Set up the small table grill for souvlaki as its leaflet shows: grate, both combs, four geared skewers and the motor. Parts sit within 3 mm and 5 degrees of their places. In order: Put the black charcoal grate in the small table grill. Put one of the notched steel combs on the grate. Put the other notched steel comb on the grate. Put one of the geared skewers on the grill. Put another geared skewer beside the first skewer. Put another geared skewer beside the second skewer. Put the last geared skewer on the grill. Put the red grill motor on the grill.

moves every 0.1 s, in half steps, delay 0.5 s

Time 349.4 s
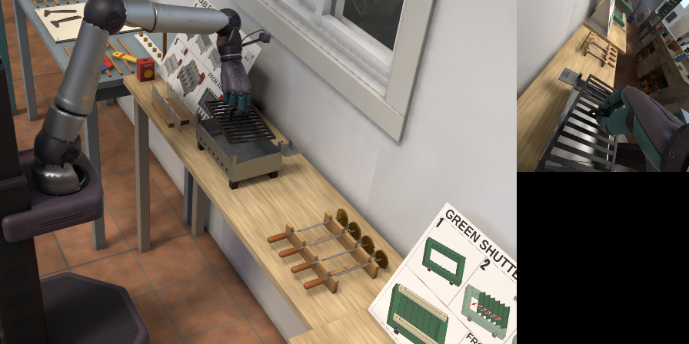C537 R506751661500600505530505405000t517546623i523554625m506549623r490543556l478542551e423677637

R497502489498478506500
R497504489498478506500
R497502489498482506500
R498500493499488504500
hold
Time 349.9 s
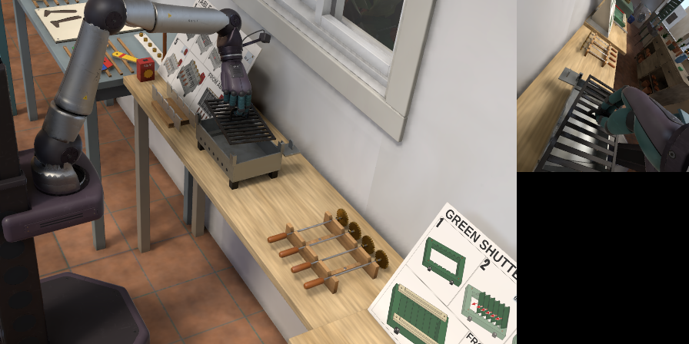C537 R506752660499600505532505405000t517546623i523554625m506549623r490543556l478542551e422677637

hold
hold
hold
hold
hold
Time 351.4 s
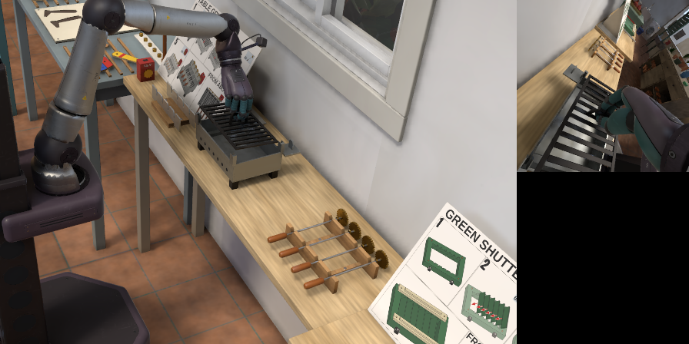C537 R506755659494600502544504410000t517546623i523554625m506549623r490543556l478542551e423677636

R499512497503500497500
R497510497
R497510497504500495500
R497512497
R497512497502500494500
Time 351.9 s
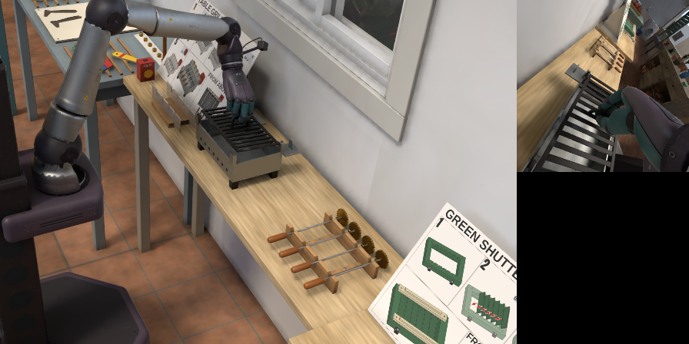C537 R507757659495600501544503410000t517546623i523554625m506549623r490543556l478542551e424678637

R497512497502500494500
R497512497
R495512494503500497500
R497512495503500497500
R497512495504500495500
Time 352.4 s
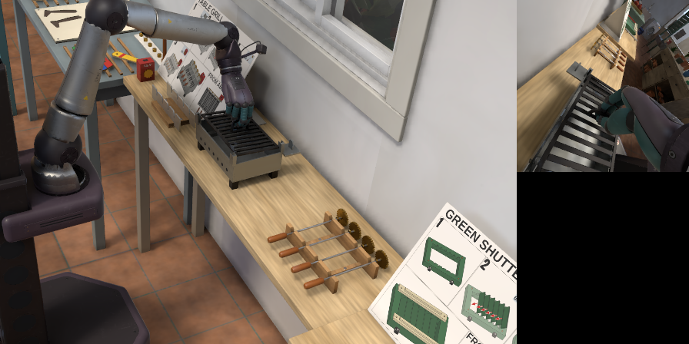C537 R507760659497600503544504410000t517546623i523554625m506549623r490543556l478542551e423677637

R497512497
R497512497
R497512497501500498500
R497512497
R499512497
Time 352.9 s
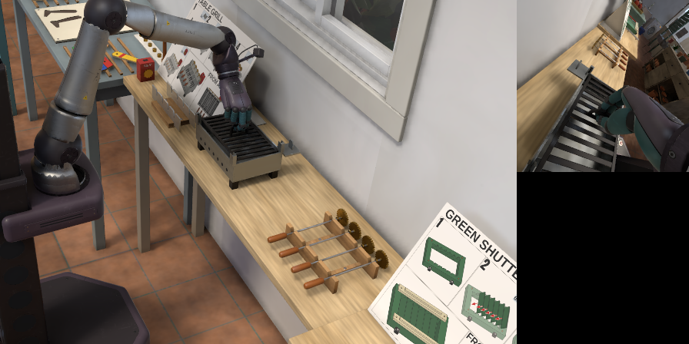C537 R507764659500600504544504410000t517546623i523554625m506549623r490543556l478542551e423677637

R499512497
R499512497
R499512497
R499512497
R499512497
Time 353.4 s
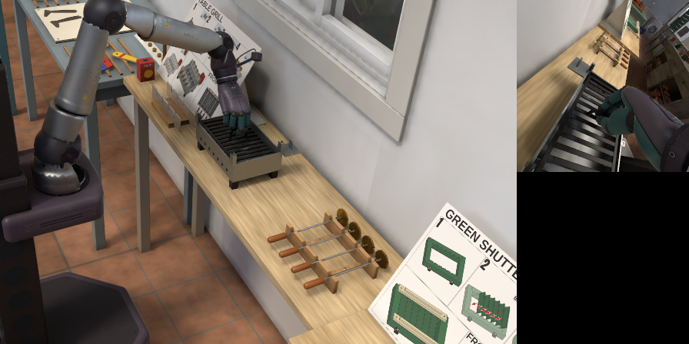C537 R506767659501600505544504410000t517546623i523554625m506549623r490543556l478542551e423677637

R499512497
R499512497
R499512497
R501512498
R501512498
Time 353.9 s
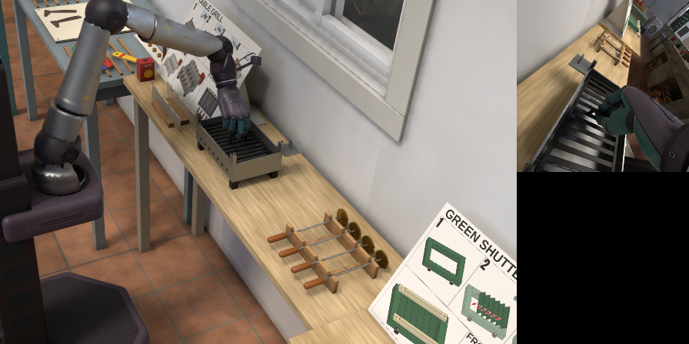C537 R506770659502600505544504410000t517546623i523554625m506549623r490543556l478542551e423678638

R501512498
R499510497
hold
hold
hold
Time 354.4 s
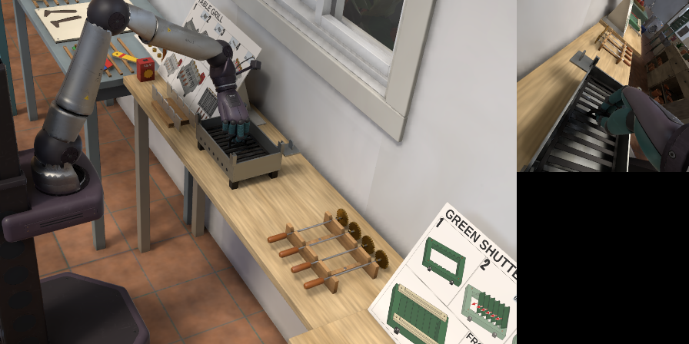C537 R506773659501600505544504410000t517546623i523554625m506549623r490543556l478542551e424679639

R499500497t499505498i499496498m500500499r500499502l501500501
R499498497t499499501i500499500m500503501r500498503l501499503
Rt499489501i500507500m500510501r500497504l501498506
Rt499487501m500512502r500499506l500499504
Rr500500504
Rt499494501r500500503l500500502
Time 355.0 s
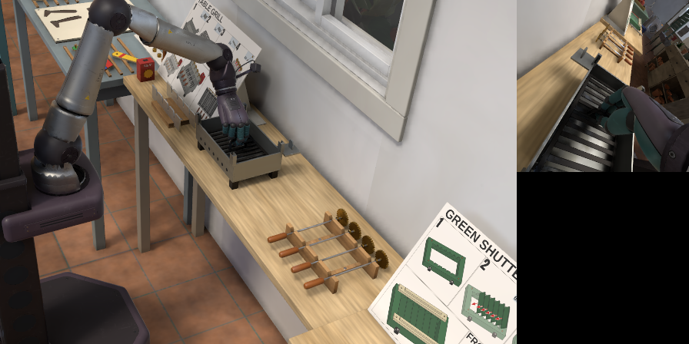C537 R506775659502600505544504410000t517546623i523554625m506549623r490543556l478542551e425679639

Rr500500502
Rr500500502
R498498499r500500502l500500502
R498488499
R498474499t500499499i500502500m500502500l501500501
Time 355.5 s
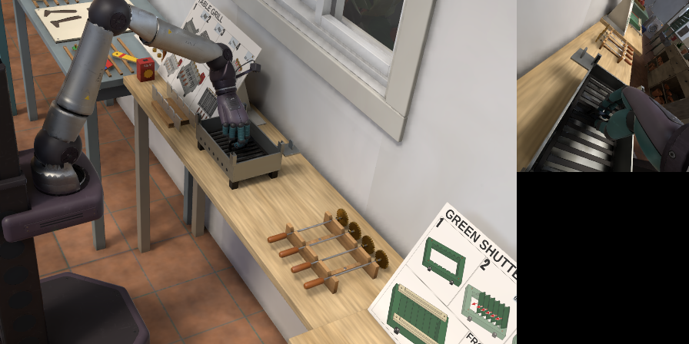C537 R506775659502600505544504410011t516534624i523561625m506560625r490541563l478540556e425679639

R499450497l501499501
R496432501500496500500t500499500
R480426517500484500500
R459430535500468500500
R437446560498448499500
R420462573498434499500
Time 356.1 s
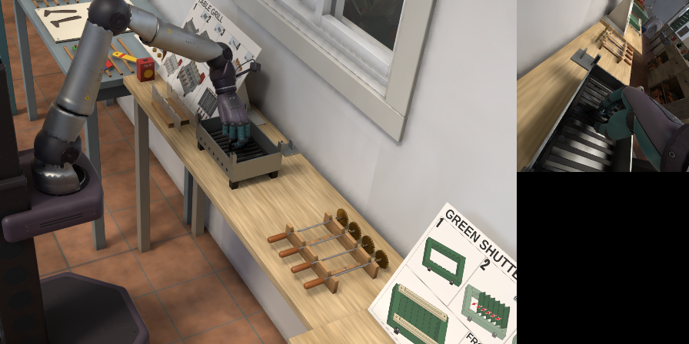C537 R506773659502600505544504410016t515531624i523562625m506563625r490541566l479540559e424678639

R411478583498426499500
R408490586498424499500
R405500589498422499500
R405506589498422499500
R405512589498420499500
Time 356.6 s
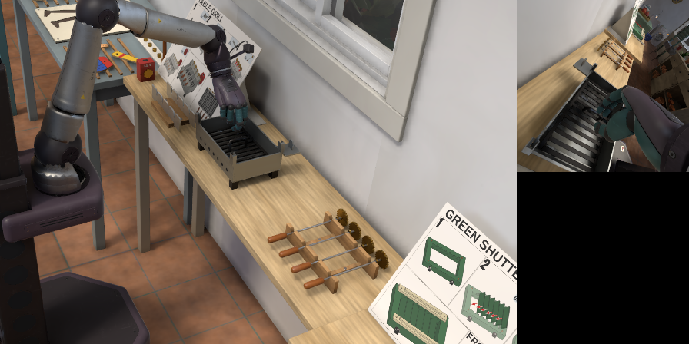C537 R500761665501600505559503419018t515531624i523563625m506564625r490540566l479539560e415674633

R405516589498420499500
R405522589498420499500
R405528589499422497500
R403532589499422497500
R405538588499422497500
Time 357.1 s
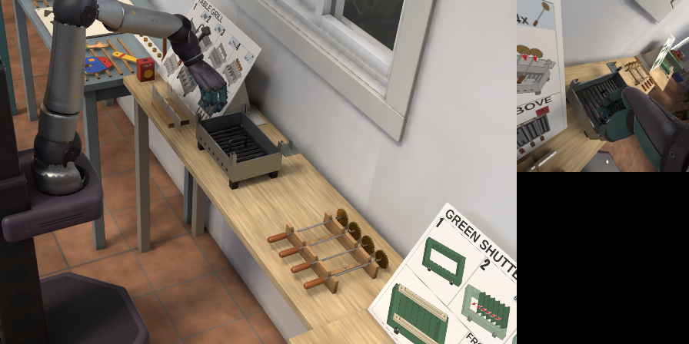C537 R483760682499600503590502457018t515531624i523563625m506564625r490540566l479539560e406670626

R409542582501426498500
R418542575501432498500
R436536557500446500500
R454526540500462500500
R472518523500478500500
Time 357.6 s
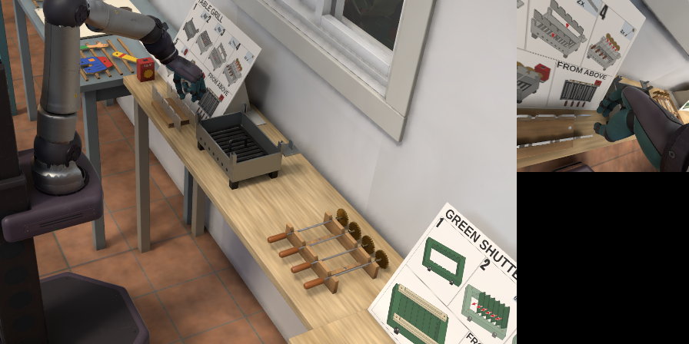C537 R465764699499600501600501508018t515531624i523563625m506564625r490540566l479539560e403670624

hold
hold
hold
R501498498502500501500
R501498498
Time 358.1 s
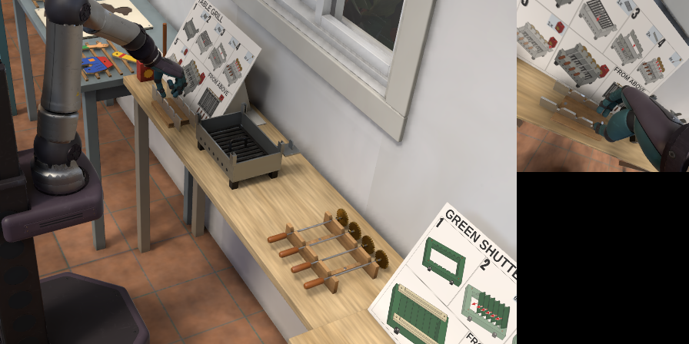C537 R452772712500600500589500545018t515531624i523563625m506564625r490540566l479539560e404671628

hold
hold
R501510498
R500524500
R500544500
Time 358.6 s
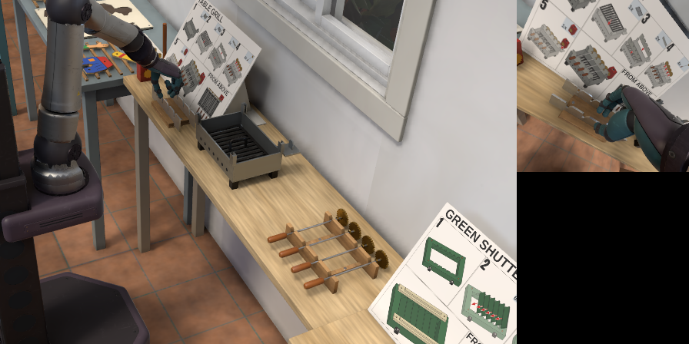C537 R451773713500600500588500548018t515531624i523563625m506564625r490541566l479539560e404671628

R500556500t500506500i500496500m500495500
R500558500
R501550498t500505500i500496500m500495500
R498532499t500505500i500496500m500495500
Rt500505500i500496500m500495500
Rt500505500i500496500m500495500
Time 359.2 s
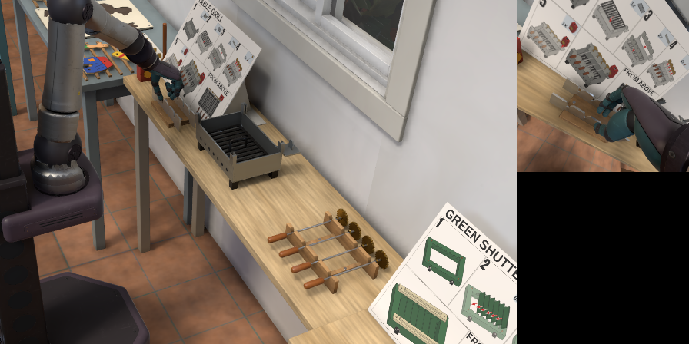C537 R451776713500600500588500548017t515531625i523563625m506563625r490541566l479539560e405671631

Rt500501499i500496500m500499499
Rt500500499i500495500m500500499
R501500498t500506499i500499500m500497499
Rt501514496i499497498m500494498r500500498l500500498
Rt502520494i498495497m500492497r500500497
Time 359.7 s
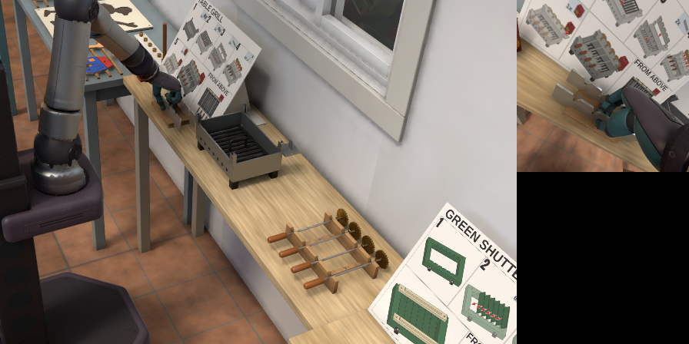C537 R451784713500600500588500548002t515539625i523556625m506556626r490540566l479539560e407673635

R501498498t502520492i498492496m499490495r500500497l501500497
R501486498t502519493r500500497
R501472496t502518493r500500497l501501497
R508444494i499492497r500500497
R517420486
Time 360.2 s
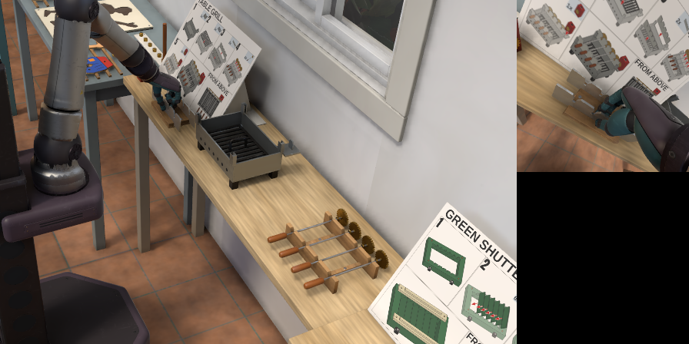C537 R451784713500600500588500548000t515540625i523555625m506555626r490540565l479539559e407673636

R541404471r500500497l500500498
R564400455499500497500
R588404440
R601412433r499501498l500501498
R607422427499500497500
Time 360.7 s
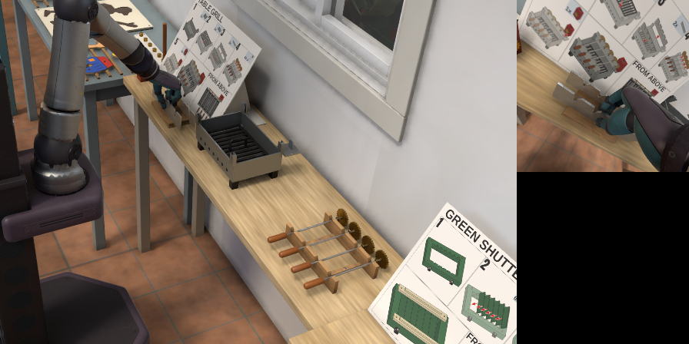C537 R452780713500600500588500548000t515541625i524555625m506554626r490540560l479540555e406672631

R612428424499498496500
R615434421r500502499l500501499
R618438420499498496500
R618442420499500496500
R620446418499500496500
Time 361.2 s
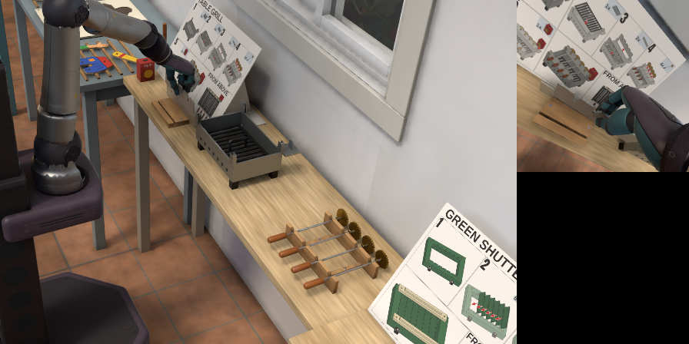C537 R465763704501600500588499547000t515541625i524555625m506554626r490541557l479540552e402669620

R623452417499500496500
R623456417499500496500
R623462415499500496500
R623470417499500496500
R615484421500498494500
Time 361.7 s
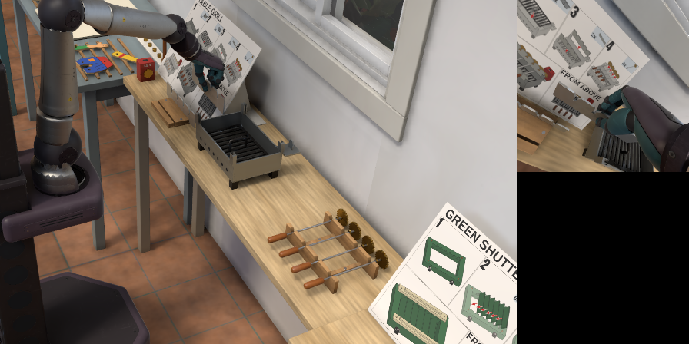C537 R487751690503600499588498548000t515541625i524555625m506554626r490543556l478542551e403669617

R599500431
R571522449
R544538468
R520544483
R506542494
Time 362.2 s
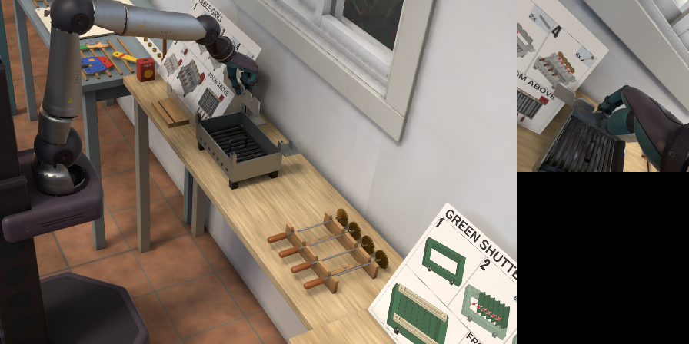C537 R511744675505600498588496548000t515541625i524555625m506554626r490543556l478542551e412671619

R501528496
hold
hold
Rm499489494
hold
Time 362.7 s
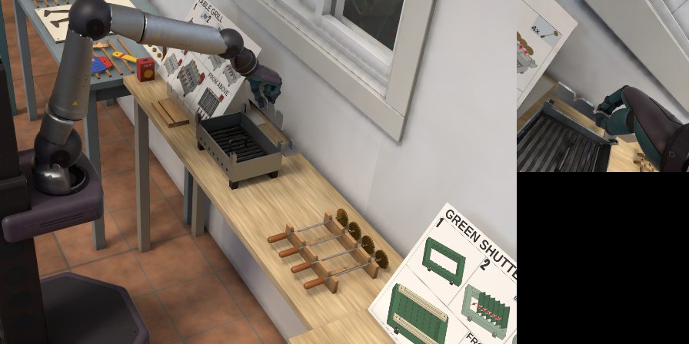C537 R523750667507600498587495549000t515541625i524555625m506554626r490543556l478542551e419672619

hold
hold
R496498499
R496502499497500501500
R494504498
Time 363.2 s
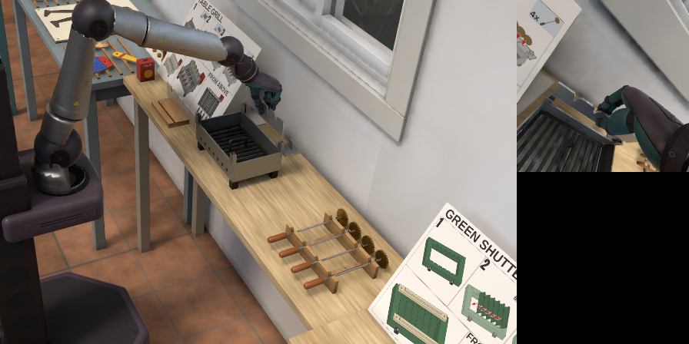C537 R523753667507600498587494549000t515541625i524555625m505554625r490543556l478542551e420673619

R495506496496500501500
R495508496497500501500
R494508498
R496510499
R498510499
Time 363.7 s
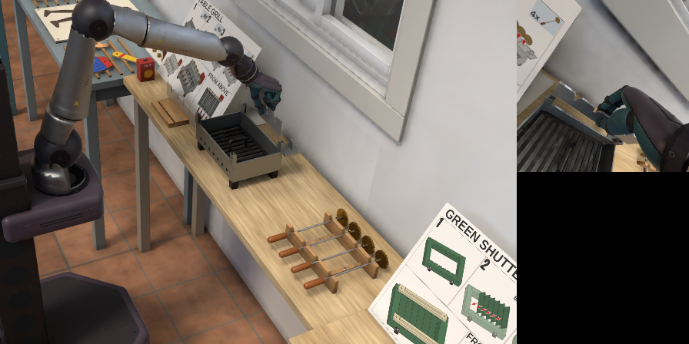C537 R523753667507600498587495549000t515541625i524555625m505554625r490543556l478542551e420673619

R500508500500498500500
R501504503500496500500
R501502504
R501502503502496501500
R500504500504498501500
